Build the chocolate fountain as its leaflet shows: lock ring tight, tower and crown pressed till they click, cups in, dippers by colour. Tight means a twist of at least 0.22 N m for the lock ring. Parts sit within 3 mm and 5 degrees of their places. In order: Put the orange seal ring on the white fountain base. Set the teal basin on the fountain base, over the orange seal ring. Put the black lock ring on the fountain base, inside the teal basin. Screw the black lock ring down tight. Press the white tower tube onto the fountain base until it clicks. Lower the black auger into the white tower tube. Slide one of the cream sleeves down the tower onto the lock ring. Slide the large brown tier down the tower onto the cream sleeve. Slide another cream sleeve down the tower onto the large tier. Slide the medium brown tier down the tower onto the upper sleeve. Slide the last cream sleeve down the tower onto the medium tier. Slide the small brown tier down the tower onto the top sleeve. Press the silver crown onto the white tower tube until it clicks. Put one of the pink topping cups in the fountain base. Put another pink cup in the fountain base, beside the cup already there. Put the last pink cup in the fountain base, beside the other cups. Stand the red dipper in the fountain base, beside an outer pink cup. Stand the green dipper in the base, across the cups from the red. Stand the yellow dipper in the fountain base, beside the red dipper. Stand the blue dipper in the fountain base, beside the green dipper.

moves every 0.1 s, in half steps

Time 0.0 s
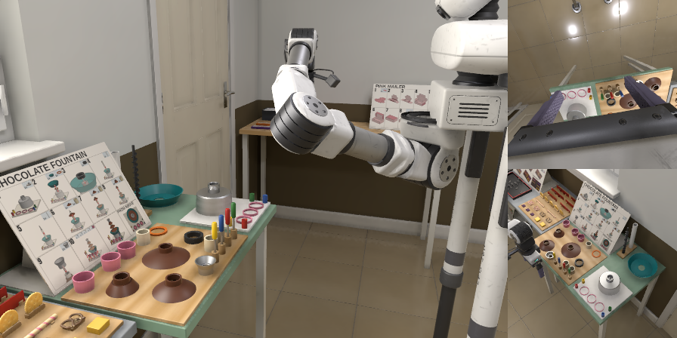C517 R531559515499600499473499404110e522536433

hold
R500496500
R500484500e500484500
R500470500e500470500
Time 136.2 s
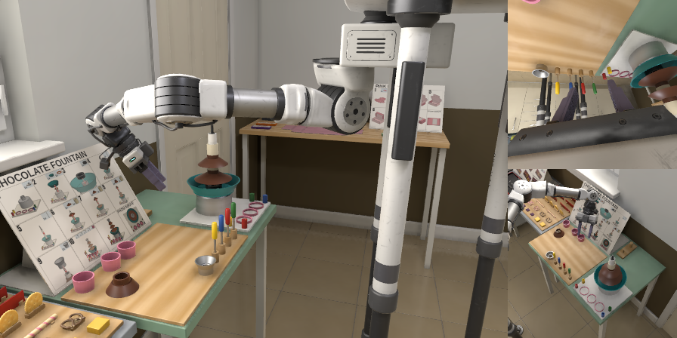C517 R437597516559580512480500598054e465528448

R466538405499500502500
R467536408499500502500
R467536408
R467536408499500502500
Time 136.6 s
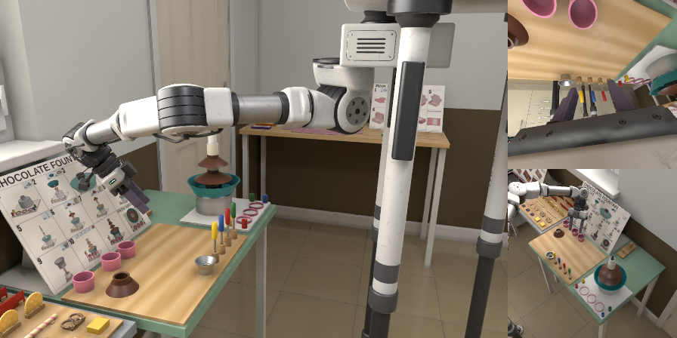C517 R430605496558580512480500598054e468532441

R467536408498500503500
R468538406
R469538409
R468538410499500502500
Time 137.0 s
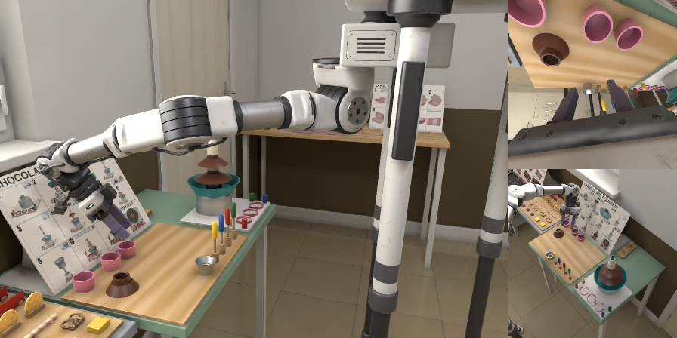C517 R424612478557581511480501598054e469537438

R475540417
R483544424
R492544444498500503500
R502536469
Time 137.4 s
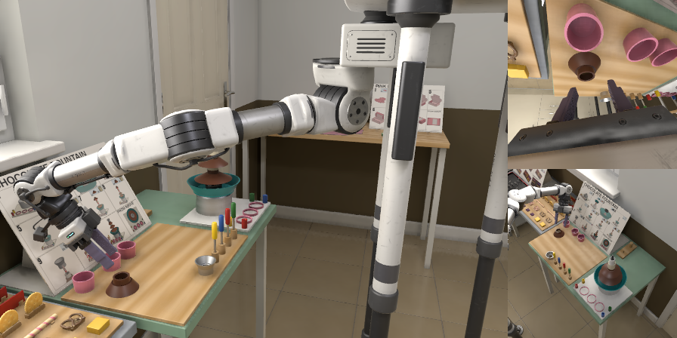C517 R419622459556582511479501598054e470543437

R506524487
hold
R500502500
hold
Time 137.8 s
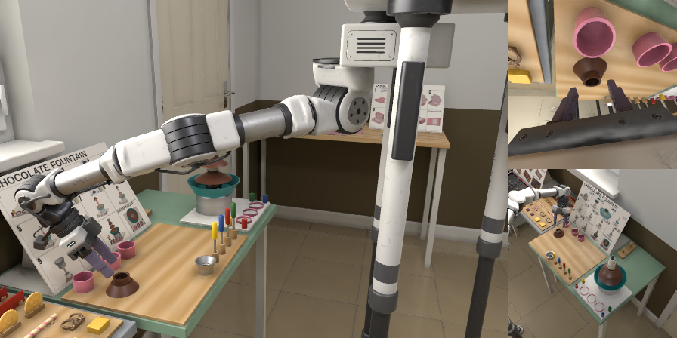C517 R420625458556582511480501598054e470545437

hold
R508508502
R513516506500502500500
R516522505
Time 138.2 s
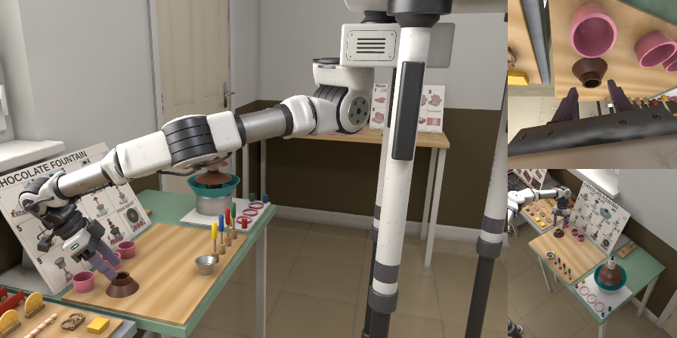C517 R422627458556582510481501598054e471545436

R516524505
R515522502
R511516502
R506510501
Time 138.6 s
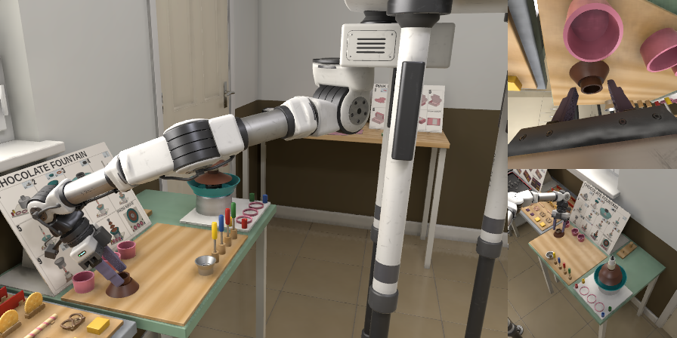C517 R424631459556582510480501598054e472547434

hold
hold
R500498500500500500470
hold
hold
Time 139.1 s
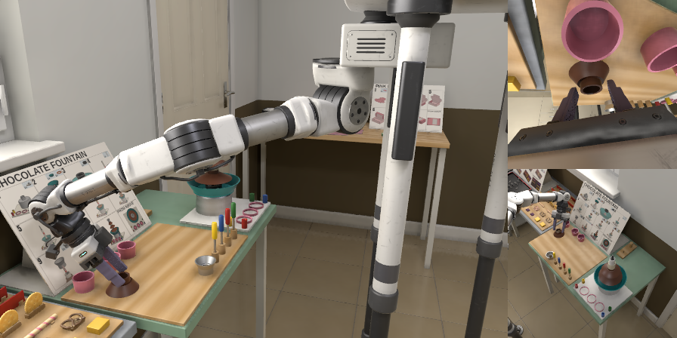C517 R425632459556582510481501598053e472547434

hold
hold
hold
R500498500
R502484504
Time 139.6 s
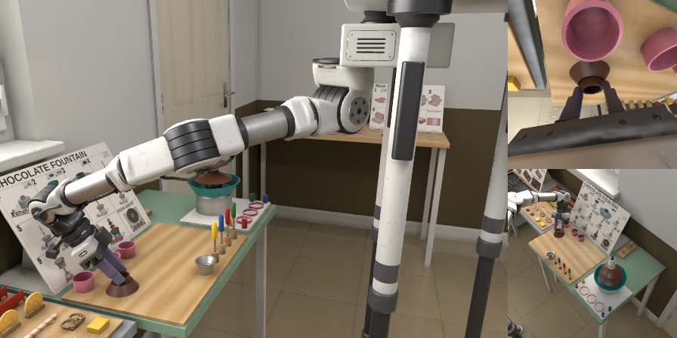C517 R425631459556582510481501598037e472547433

R504468512
R510452530e501460491
R517446545501500498500
R515456544
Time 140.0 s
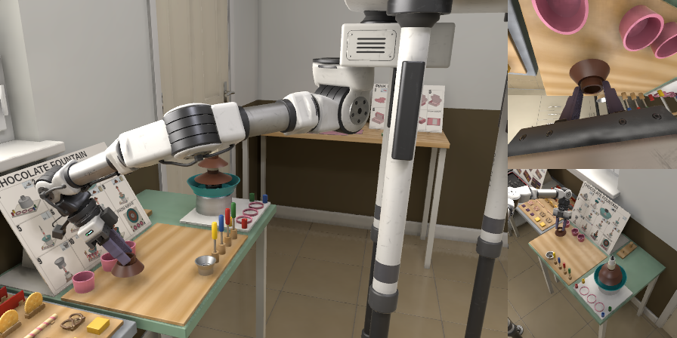C517 R427622465556582510481501598037e473539431

R511472532
R506486518
hold
hold
hold
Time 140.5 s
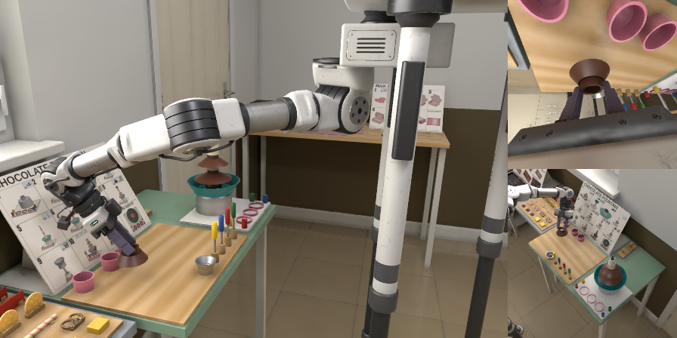C517 R428618469556582510481501598037e473537431

R504492512
R510480530
R517466550
R524454566
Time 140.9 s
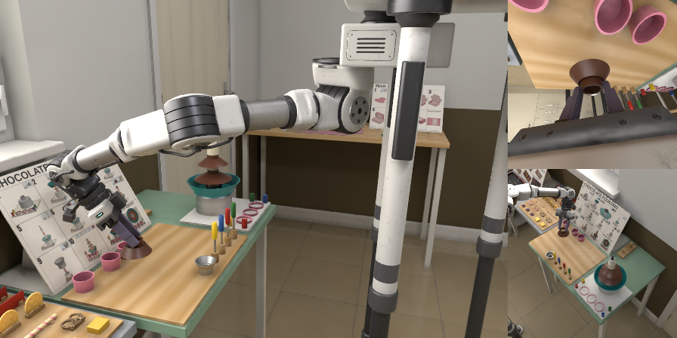C517 R430614475556582510481501598037e473534431

R527448575
R531444580
R530442581
R529442583
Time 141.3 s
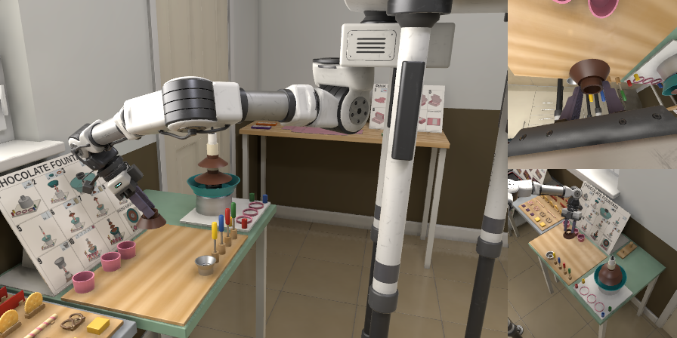C517 R437603492556582510481501598037e472527434

R531444584
R529444583
R530444581
R530442581
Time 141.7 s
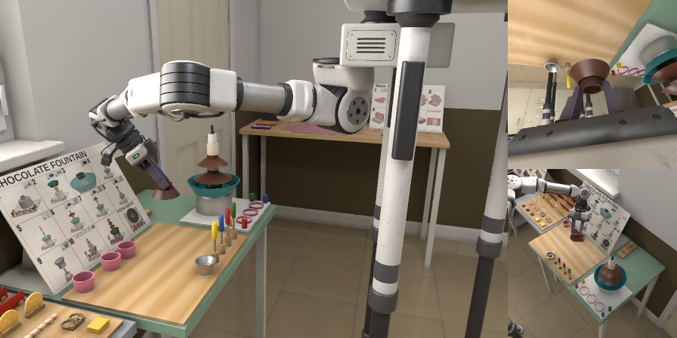C517 R442592509556582510481501598037e469520440

R530442581
R529444583
R529444583
R529444583
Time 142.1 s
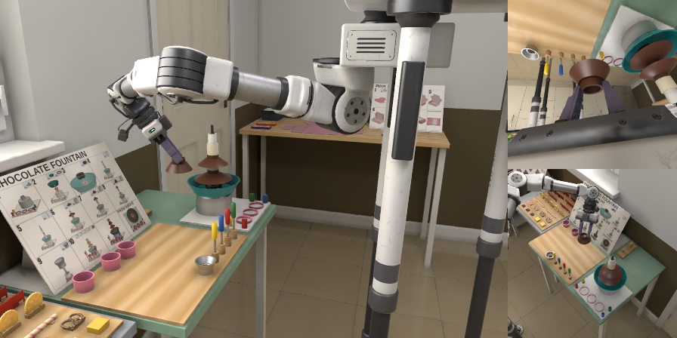C517 R449578529556582510481501598037e467514450

R530442581
R530442581
R529444583
R529444583
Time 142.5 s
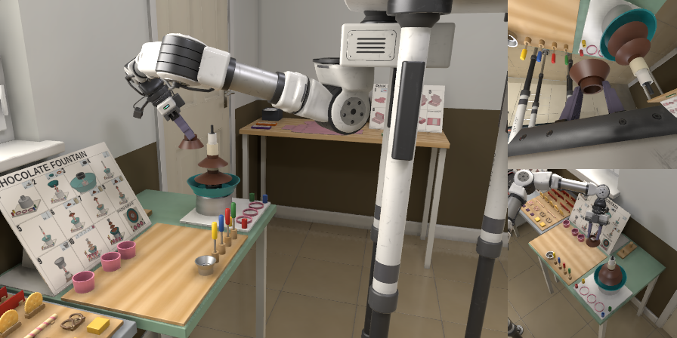C517 R456565547556582510481501598037e465508462

R530444581
R530446581
R531448584
R529456583e496504568
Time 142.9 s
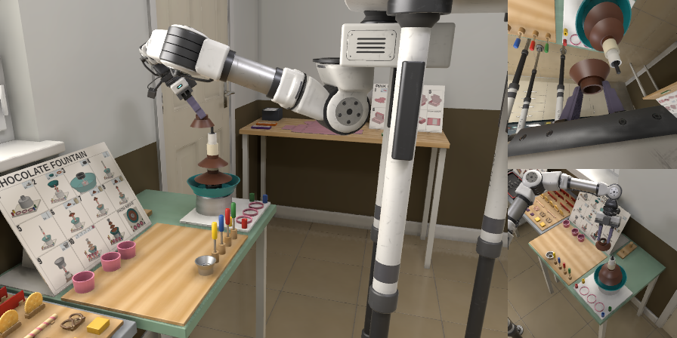C517 R462553566556582511481501598037e465504476

R528482578e495518562
R524508566500498500500e498516555
R515524542e498516531
R505528515
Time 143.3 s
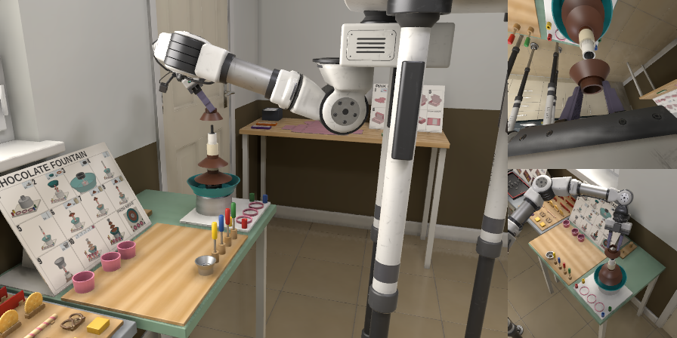C517 R467553580555583511480501598037e464508488

R499520502
hold
hold
hold
hold
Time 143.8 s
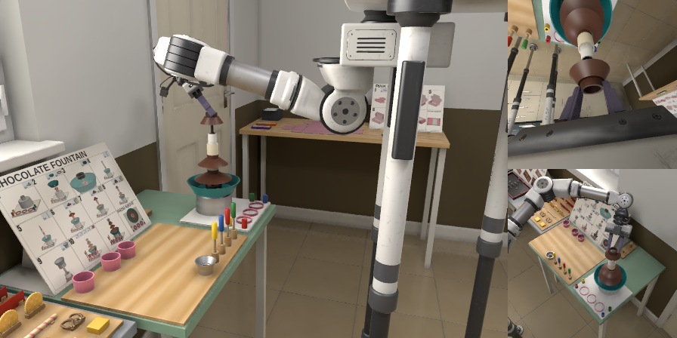C517 R467556580555583511480501598037e464509488

R501514498
R503528499
R500538500
R499542502499500502500
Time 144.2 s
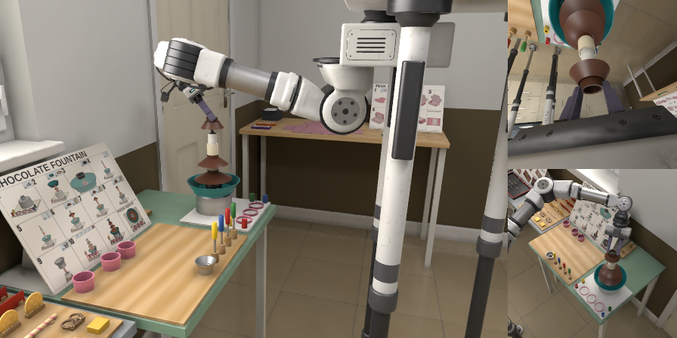C517 R468561580555583511480501598037e463511487

R500540500
R500532500
R500522500
R500518500
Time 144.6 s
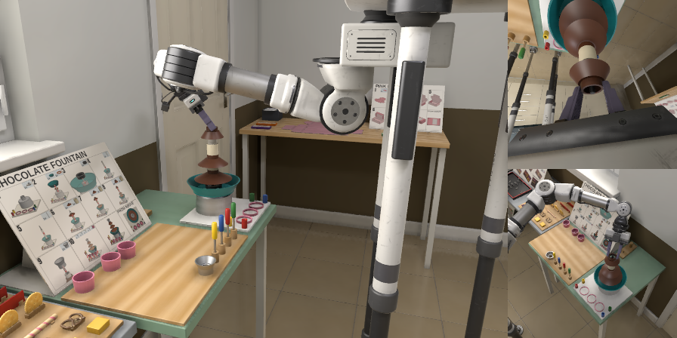C517 R468568580555583511480501598037e462514488

R500520500
R500524500
R500530500
R500532500
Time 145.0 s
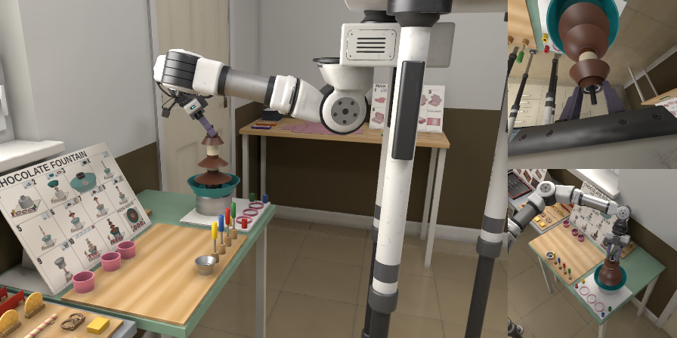C517 R468573580555583510480501598037e462517488

R500526500
R498518499
hold
R500502500
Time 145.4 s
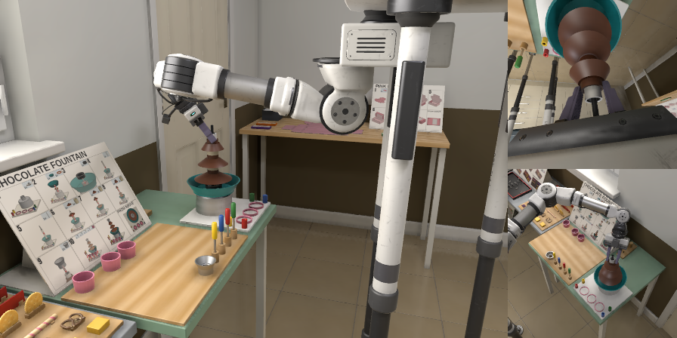C517 R467578580555583510480501598037e461519488

hold
hold
R500500500500500500514
R500500500500500500512
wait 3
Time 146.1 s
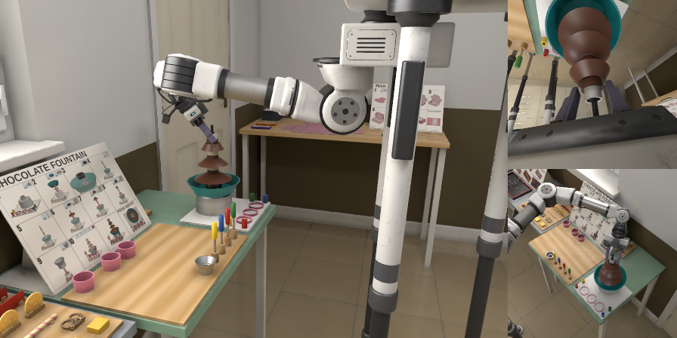C517 R467578580555583511480501598047e461519488

hold
R496492500
R486478496
R476462493
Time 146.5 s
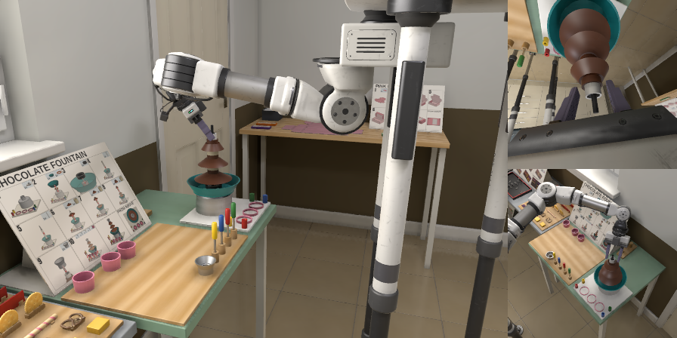C517 R465574579555583511480501598049e461518488

R471448487
R477456465500498504521
R486484431499496506500
R496516406499496506500
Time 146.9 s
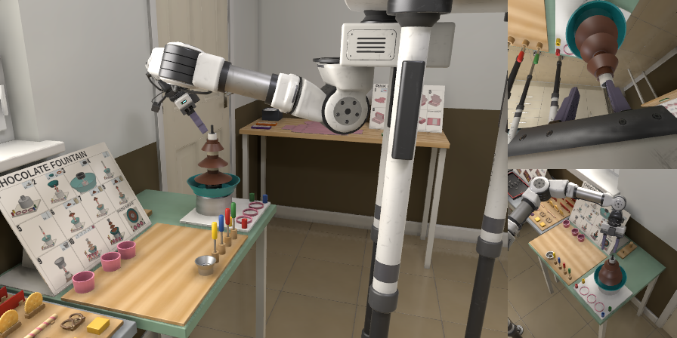C517 R461568571552584511478501598049e462513480

R500538402499496506500
R504550404497498505500
R506552405497498505500
R506554405499498506500
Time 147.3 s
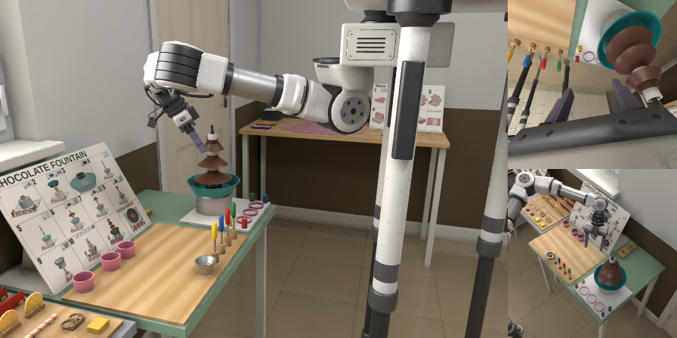C517 R462577550548587511476501597070e464513459

R506554405499498506500
R506554405497496505500
R505554407497496505500
R505554407499498506500
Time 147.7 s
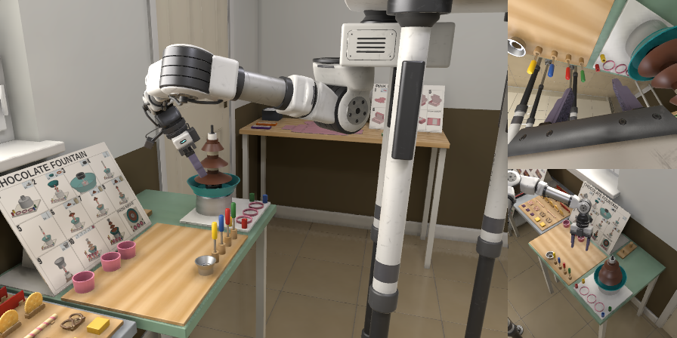C517 R464591527543589511473501596070e470514442

R505552407499498506500
R506554405497498505500
R505554407497498505500
R505554407499498506500
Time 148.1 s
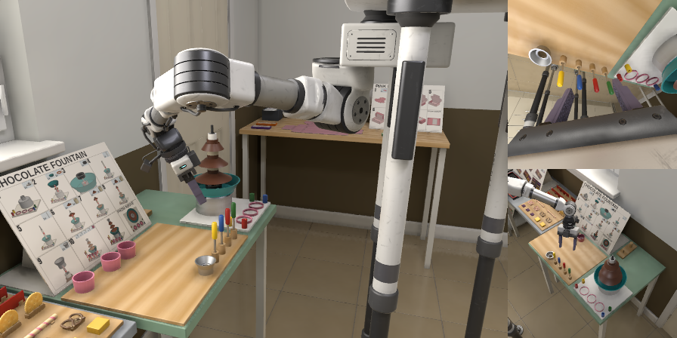C517 R465601508540591511472501596070e479516427

R505554407499496506500
R506554408499496506500
R507554411497498505500
R506556420496498507500
